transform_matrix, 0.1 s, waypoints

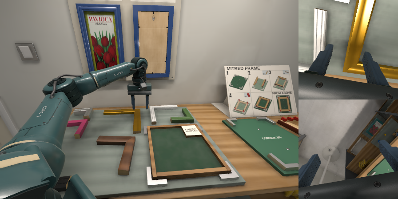R 323 -355 337, 0 0 -100, 0 100 0, 110. L 503 421 88, -1 0 -100, -64 77 0, 56. Base. Head 37 24. Camera 103 56 366, 73 56 -40, 61 -79 0
right matrix: -1.000 -0.001 0.000 0.323 -0.001 1.000 -0.001 -0.355 0.000 -0.001 -1.000 0.337; gripper: 0.110
left matrix: -0.772 -0.636 -0.005 0.503 -0.636 0.772 -0.002 0.421 0.005 0.002 -1.000 0.088; gripper: 0.056
base: 0.000 0.000 0.000
head: 0.654 0.416

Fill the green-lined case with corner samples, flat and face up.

left matrix: -0.749 -0.662 0.002 0.510 -0.662 0.749 0.003 0.443 -0.003 0.001 -1.000 0.070
head: 0.653 0.416
